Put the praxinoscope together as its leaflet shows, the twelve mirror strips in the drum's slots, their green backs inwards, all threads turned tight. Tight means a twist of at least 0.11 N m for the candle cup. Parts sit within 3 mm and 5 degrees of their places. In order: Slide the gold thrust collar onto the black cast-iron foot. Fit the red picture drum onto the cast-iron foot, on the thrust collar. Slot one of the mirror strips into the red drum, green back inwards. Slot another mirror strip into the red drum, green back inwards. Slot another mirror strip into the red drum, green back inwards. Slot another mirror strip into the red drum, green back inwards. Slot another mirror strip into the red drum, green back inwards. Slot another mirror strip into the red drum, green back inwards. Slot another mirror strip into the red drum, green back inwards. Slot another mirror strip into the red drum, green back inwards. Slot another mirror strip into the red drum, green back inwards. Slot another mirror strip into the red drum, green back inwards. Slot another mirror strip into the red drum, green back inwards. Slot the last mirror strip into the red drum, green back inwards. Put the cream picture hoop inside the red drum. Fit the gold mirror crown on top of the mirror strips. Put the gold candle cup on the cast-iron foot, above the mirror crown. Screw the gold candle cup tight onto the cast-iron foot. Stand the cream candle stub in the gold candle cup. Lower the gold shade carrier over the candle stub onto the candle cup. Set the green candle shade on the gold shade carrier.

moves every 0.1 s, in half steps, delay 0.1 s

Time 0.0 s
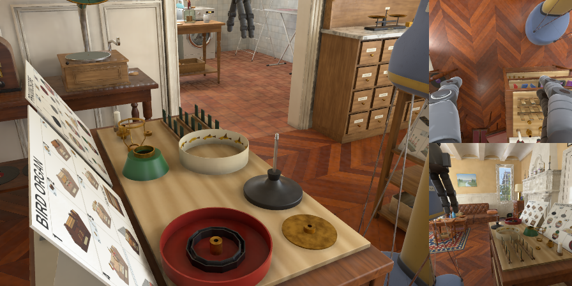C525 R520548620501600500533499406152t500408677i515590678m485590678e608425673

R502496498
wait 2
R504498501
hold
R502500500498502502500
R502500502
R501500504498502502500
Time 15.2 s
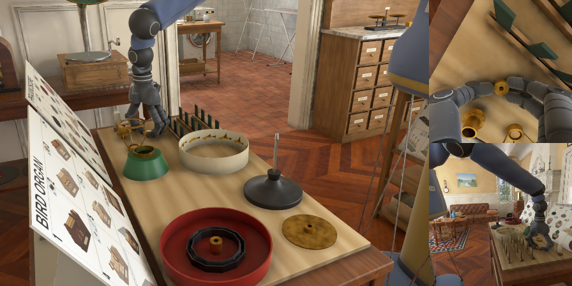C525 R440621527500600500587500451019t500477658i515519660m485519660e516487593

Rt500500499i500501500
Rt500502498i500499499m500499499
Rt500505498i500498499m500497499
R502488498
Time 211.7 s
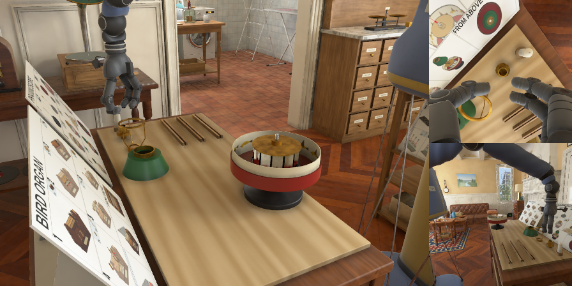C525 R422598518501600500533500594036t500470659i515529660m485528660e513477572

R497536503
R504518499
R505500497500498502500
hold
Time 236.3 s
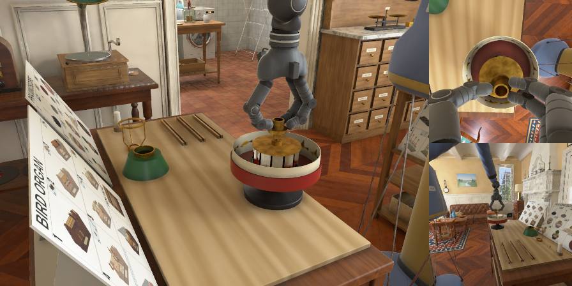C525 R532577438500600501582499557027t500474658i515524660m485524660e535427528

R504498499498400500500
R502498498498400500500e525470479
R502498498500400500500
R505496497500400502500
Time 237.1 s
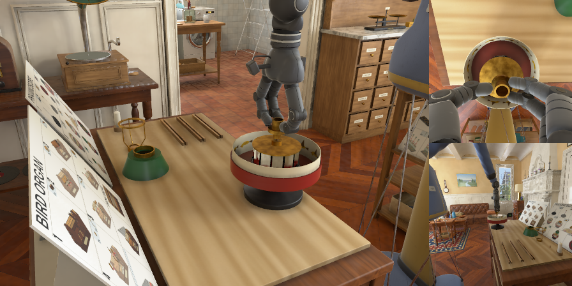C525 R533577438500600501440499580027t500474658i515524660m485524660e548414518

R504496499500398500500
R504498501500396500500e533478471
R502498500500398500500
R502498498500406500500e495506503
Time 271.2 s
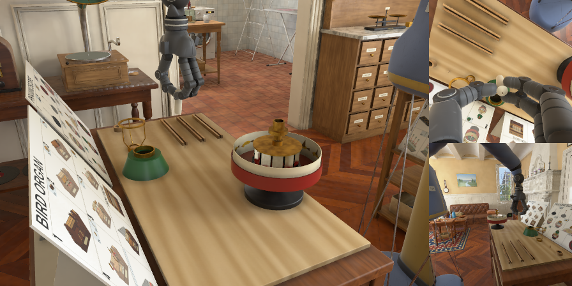C525 R476574485498600500576501436007t500483657i515514660m485512660e519456581

R586464429e509454451
R586464429e505472452
R586466429t500505498i500493496e502484455
R583466431t500506498i500492496e502484453
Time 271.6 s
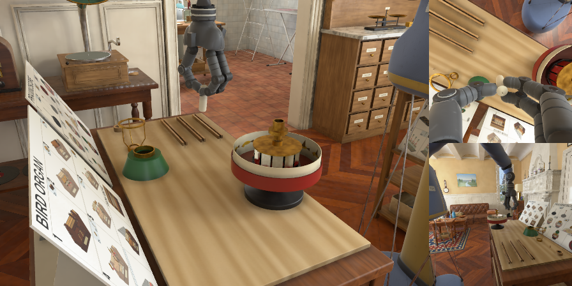C525 R494567470498600500576501436007t500483658i515514660m485512660e521448571

R585466431e503486449
R586464429e513466441
R586464429i500493496e523448435
R586464429i500492495e520458437
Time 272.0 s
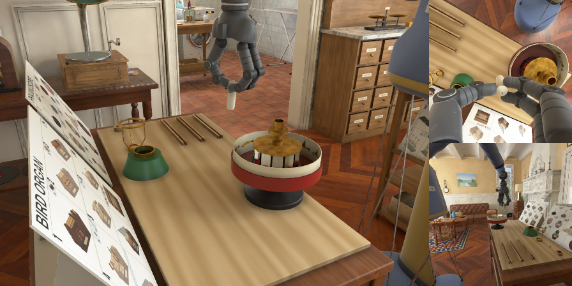C525 R512560456499600501576501436007t500483658i515514660m485512660e524439558

R586466429e513478441
R581470434t500505498i500493496e510488445
R573476441t500504499i500494496m500494497e510492447
R555492455t500505498i500493496m500494496e503502458
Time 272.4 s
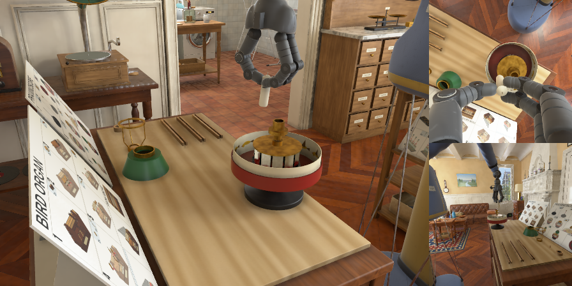C525 R529554442499600501576501435007t500483658i515514660m485512660e528434545

R530514476t500504499i500494496m500495497e495516476
R510522492e492520492
R502512500
hold
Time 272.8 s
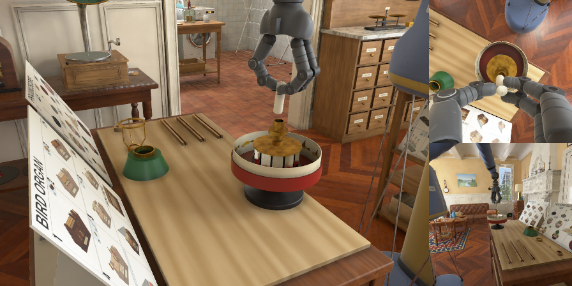C525 R532557439499600500576501436007t500483658i515514660m485512660e527436542

hold
hold
hold
hold
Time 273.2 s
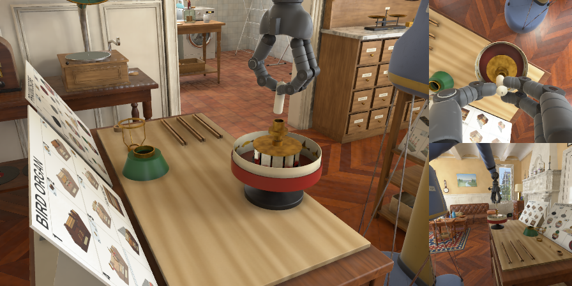C525 R532557439499600500577501436007t500483658i515514660m485512660e527436542

hold
hold
R505506497499500496500
R505514497498500491500
R502518498498500491500
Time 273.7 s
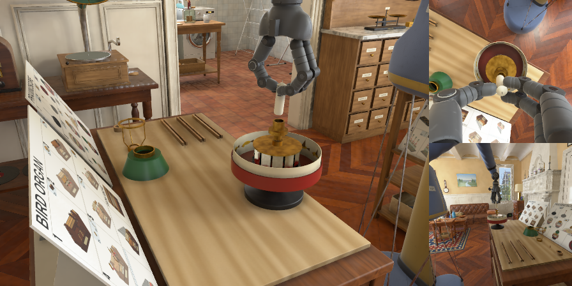C525 R533558438502600500577498436007t500483658i515514660m485512660e526438543

R501518496499500494500
R503514497
R505512497
R506514499
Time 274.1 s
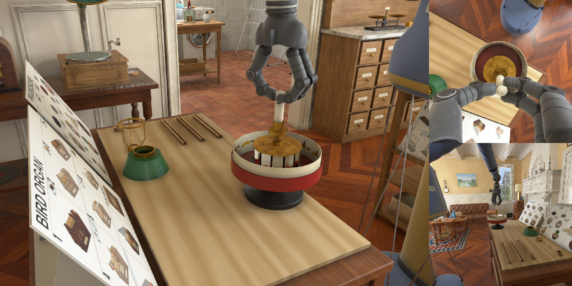C525 R532562438505600499576495436007t500483658i515514660m485512660e525442543

R504516499
R502516498
R502516498
hold
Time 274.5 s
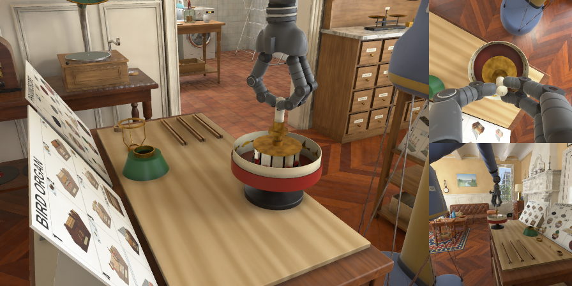C525 R532566438505600499576495436007t500483658i515514660m485512660e524444542

hold
R502500500m500494497
hold
Ri500493496m500494496
Rt500506499i500492496m500493496
Rt500506498i500492495m500492495
hold
Rt500505499i500494497m500494497
Rt500502500i500498499m500498499
Rt500499500i500501500m500501500
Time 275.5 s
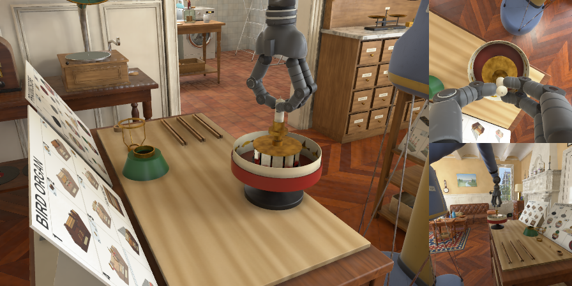C525 R532566438505600499576495436008t500482658i515514660m485512660e523445543

Rt500498500i500502500m500502500
Rt500496500i500503500m500503500
Rt500495500i500504500m500504500
Rt500488500i500514500m500516500
Rt500484503i500520503m500522503
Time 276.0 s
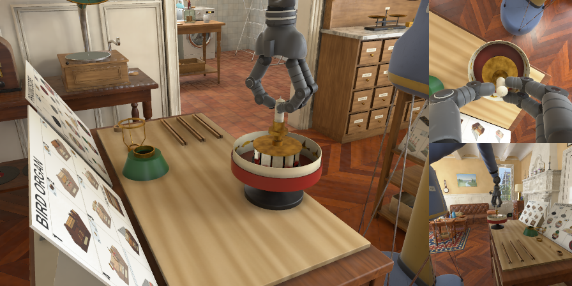C525 R532567438505600499576495436021t500476658i515520660m485518660e523445542

Rt500483511i500525516m500527516
Rt500475518i500524517m500525517
Rt500480514i500515511m500515511
Ri500510504m500510504
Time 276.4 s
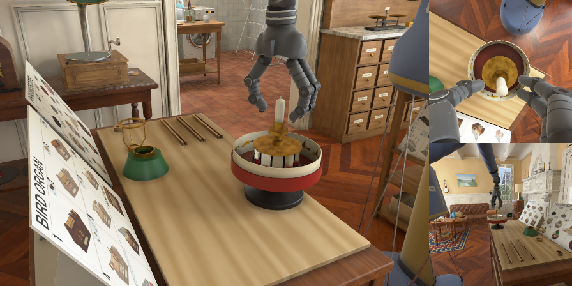C525 R532567438505600499576495436079t500448675i515550677m485550677e523445542

hold
Ri500503501
hold
hold
R504496499
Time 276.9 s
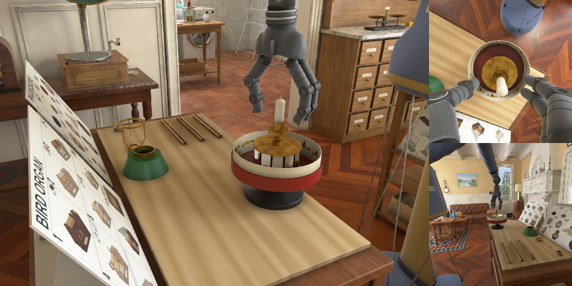C525 R532567438505600499576495436088t500444677i515555678m485554678e523445542

R504484499
R502466498e507480506
R493446505500498500500e511468513
R481440512500496500500e512468521
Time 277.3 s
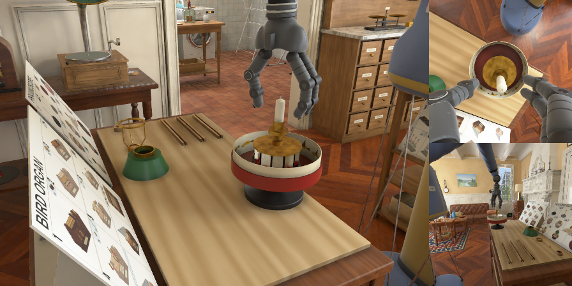C525 R532560439505600499577495436088t500444677i515555678m485554678e525440544

R452470530500490500500e503486531
R426506545500486502500e494504538
R412526554500484502500e489516541
R412528554502484502500e490516537
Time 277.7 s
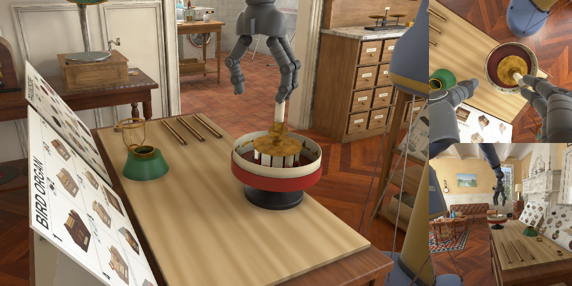C525 R516558448506600498584494446100t500444677i515568677m485565677e525439552

R407532557501486504500i500491500m500493501e491518533
R404544560505486507500i500480502m500484502e490520524
R401556564506486512500i500471503m500477503e491522512
R401566564509486514500i500462503m500475502e493518503
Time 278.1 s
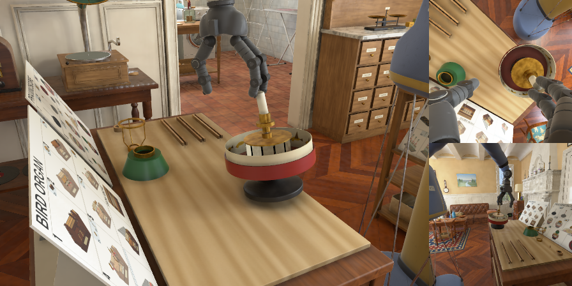C525 R498564460508600497589491454091t500445677i515560678m485557678e523443562

R412538552507484514500i500490500m500495500e497506503
R419520551504484511500i500503500m500503500e498504510
R420518554502484509500i500507501m500506500
R418522555501484506500i500505500
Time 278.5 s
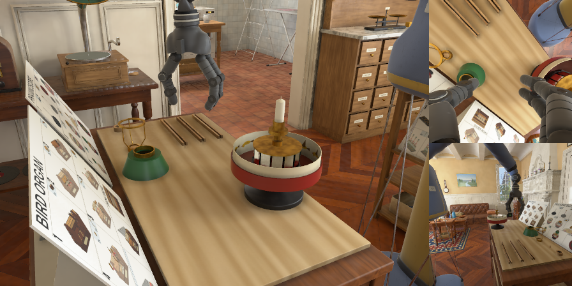C525 R478572471504600500594496466086t500444677i515552678m485553678e522445564

R411526556501484506500e482546516
R410530555501484504500e480554514
R412530554501484504500i500501500e485544505
R414528552501484504500e485550505
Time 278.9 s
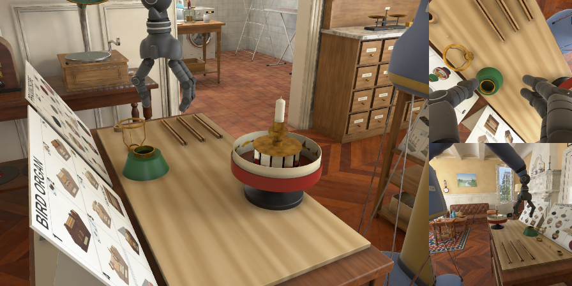C525 R459578484502600500597498478088t500444677i515554678m485554678e519453567

R416524553501484504500e485550503
R418526553501484504500e487546495
R424526546501484504500e487550493
R438530539501488504500e486556491
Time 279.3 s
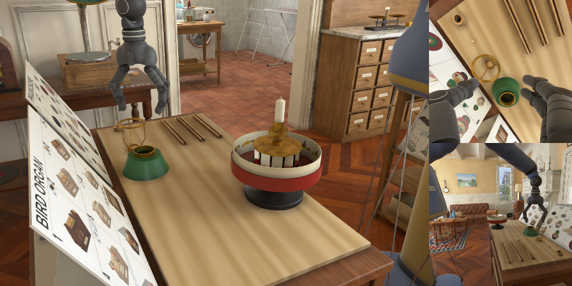C525 R439585496501600500600499491088t500444677i515554678m485554678e516462568

R464532523
R488530506500498502500
R502516498
hold
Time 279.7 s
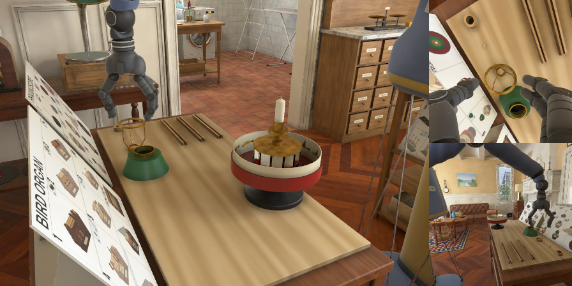C525 R435591498500600500600500493088t500444677i515554678m485554678e515468567

hold
hold
hold
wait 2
R503498497
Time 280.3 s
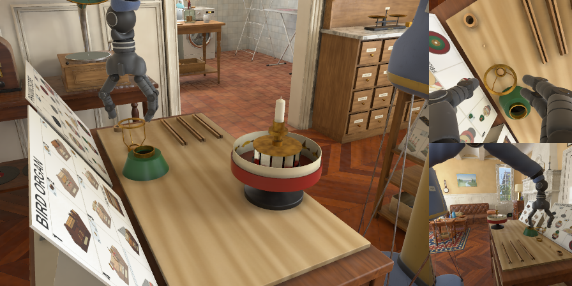C525 R435591498500600500600500493088t500444677i515554678m485554678e515468568

hold
hold
hold
R502508498
R502520498
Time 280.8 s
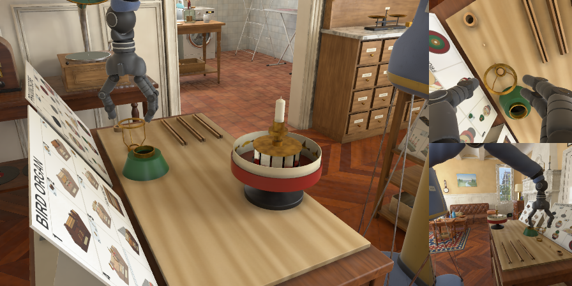C525 R435593498500600500600500493088t500444677i515554678m485554678e515469567

R502532500
R502536500500502502500
R504538501
R504536501500502500500
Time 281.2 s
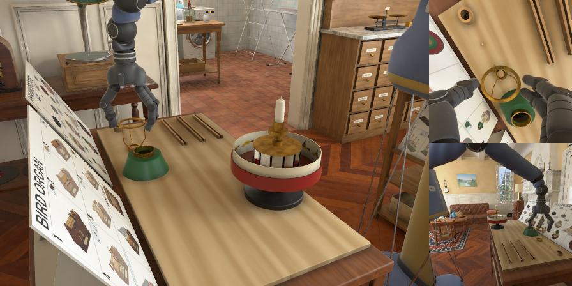C525 R435600498499600500600501492088t500444677i515554678m485554678e514474567

R502532500
R502526498
R502512498
R504502499e497520495
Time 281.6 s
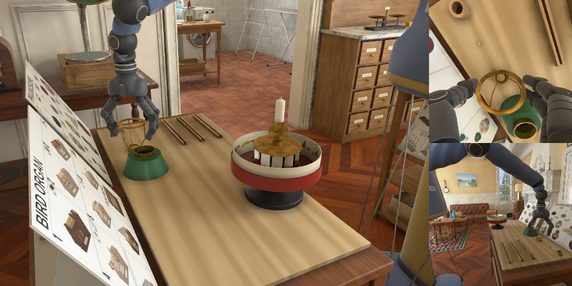C525 R435606498500600500600500491088t500444677i515554678m485554678e513478566

hold
hold
Rt500504500i500496500m500496500
Rt500512494i500488494m500488493
Rt500512493i500488493
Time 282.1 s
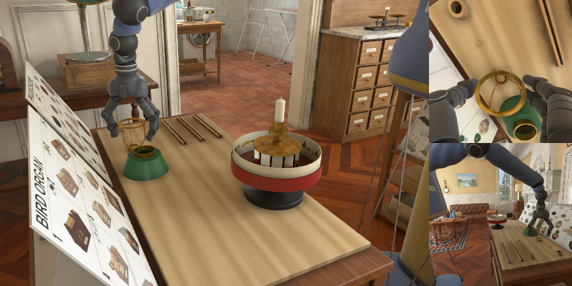C525 R435606498500600500600500491083t500446676i515552678m485552678e513479567

Rt500511489i500487487m500488486
Rt500513487i500488487m500488487
Rt500508495i500501501m500501501
Rt500498502i500504504m500503504
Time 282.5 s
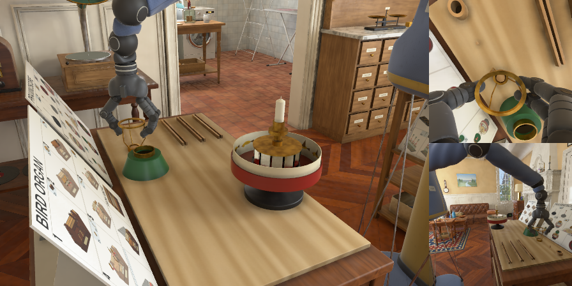C525 R435606498500600500600500491048t500464663i515534663m485534663e513479567

Rt500496502i500497496m500497496
Rt500499496i500496492m500496492
Rt500504494i500497494m500497494
Rt500504495i500497498m500497498
